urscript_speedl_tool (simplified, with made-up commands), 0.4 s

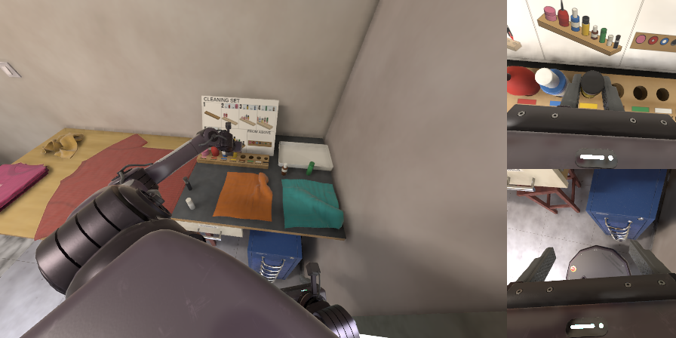R 99 625 85, -28 83 48, 96 23 17, 110. L -103 601 671, 7 78 62, 99 1 -12, 29. Base. Head 38 48. Camera 670, 0 75 67, 100 0 0

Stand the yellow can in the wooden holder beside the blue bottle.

right: speedl(in_tool([0.000, 0.000, 0.000, 0.00, 0.00, 0.00]), a=5)
right: rq_move(0)
left: speedl(in_tool([0.000, 0.000, 0.000, 0.00, 0.00, 0.00]), a=5)
left: rq_move(153)
set_base([0.000, 0.000, 0.000])
set_head([0.00, 0.00])
